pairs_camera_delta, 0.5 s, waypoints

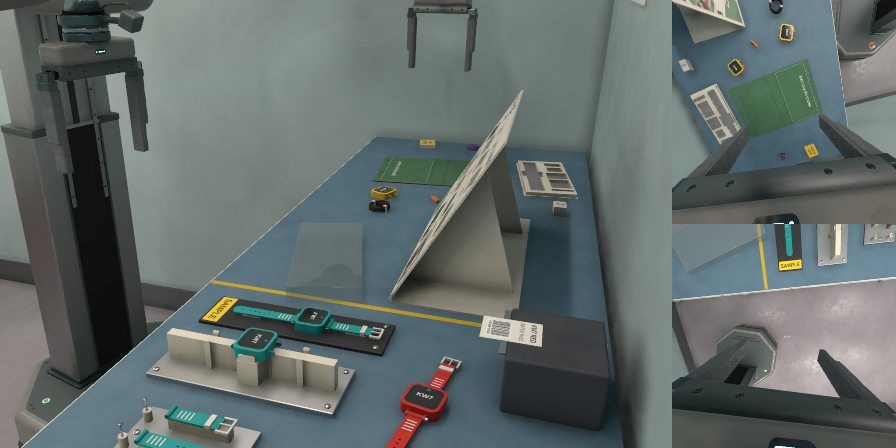R -353 -108 942, 0 93 38, -54 32 -78, 128. L 250 -386 1494, 1 93 38, -90 -16 40, 128. Base. Camera 472, -1 -93 -38

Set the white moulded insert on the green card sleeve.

R: position x=-1 y=+0 z=+0 rotation rx=+0.0 ry=+0.0 rz=-0.1 | L: position x=+0 y=-1 z=+0 | base forward=+115 left=+17 turn_left=-2.4
